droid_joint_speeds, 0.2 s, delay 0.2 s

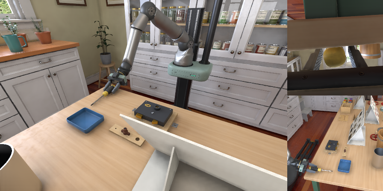R joints 35 51 1 108 131 54 17, 648 -250 15, 93 11 -35, -12 99 0, 52. Torso joints 436. Base. Camera 1128 287 397, -73 -45 -52, -52 85 -1

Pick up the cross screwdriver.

[0.00, -0.05, 0.00, 0.02, -0.02, -0.02, 0.03, 0.79, 0.001, 0.000, 0.000, 0.00]
